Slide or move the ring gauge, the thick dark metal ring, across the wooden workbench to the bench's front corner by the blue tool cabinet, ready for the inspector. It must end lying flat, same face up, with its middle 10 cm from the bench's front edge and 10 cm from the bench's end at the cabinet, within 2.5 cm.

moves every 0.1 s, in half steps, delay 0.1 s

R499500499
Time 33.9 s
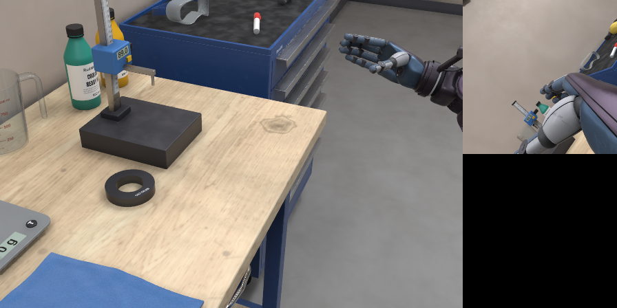C534 R558593465407483469471484594081t513490603i518589604m503590605r489590602l476588586e624642403

Rt506503501i500503499m500501500
Rt531522501i501508497m500508499r500503499
Rt548548489i503521488m500521494r499511496l498504498
Rt542569472i504526481m500528489r497523487l495508494
Rt509574461i504522481m500525486r496526483l492513488
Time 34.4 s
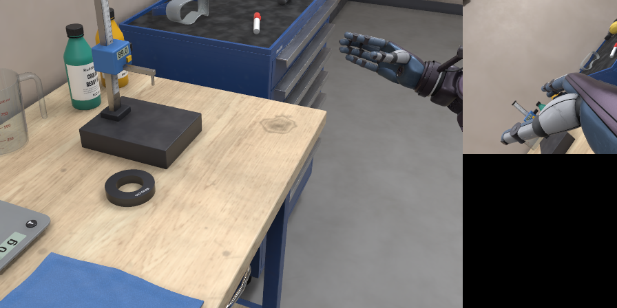C534 R558594465407482469471484594077t543510604i519598600m503599604r489594601l476589585e624642403

Rt488552470i502512488m500518487l492512488
Ri501504496m501508493l495506494
Rt489508497i499500500m500501499r500503497l498502497
Rt495495505i494480515m500478513r500492507l499499501
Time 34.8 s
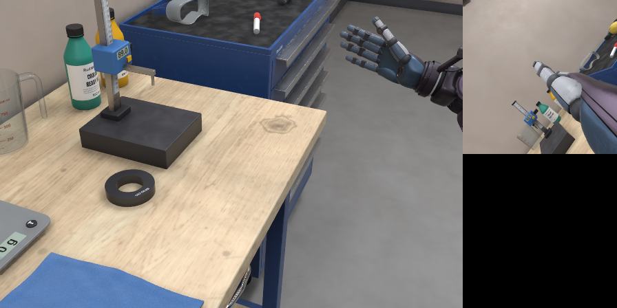C534 R558594465407482469471484594027t554583565i522617585m503627588r485620584l468600576e624642403

Rt493483509i492451523m500435512r502458518l502481510
Rt486471509i494433517m501420485r505424500l509448505
Rt476464500i498448505m502438463r506428467l513438480
Rt477470495i500472498r503459455l509458463
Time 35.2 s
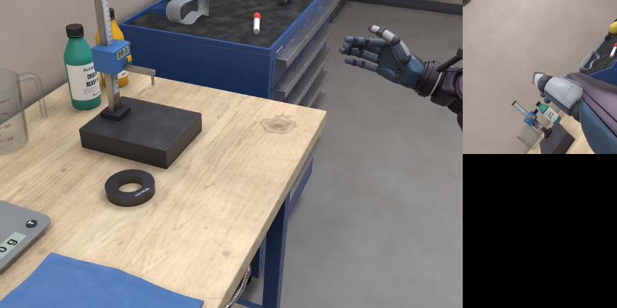C534 R558594465407482469471484594000t542569574i514573608m503563600r488575601l472575588e624642403

Rt485481495m501494485l506486469
Ri500496499m500498494l502499487
Rt497498498i500498500m500500495
R487502495503500497500t497497498i501495499
